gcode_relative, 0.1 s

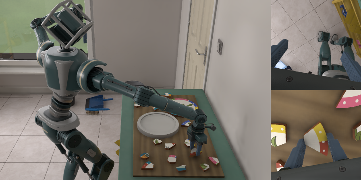R 292 -725 47, 0 -1 -100, -35 -94 1, 45. L 329 301 399, 0 -1 -100, 0 -100 1, 110. Base. Camera -791 -1342 1033, 63 62 -47, 70 -71 1

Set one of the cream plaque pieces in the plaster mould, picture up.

T1 G91 G1 X2.8 Y12.5 Z7.3 A0.0 B0.0 C1.0 S36.8
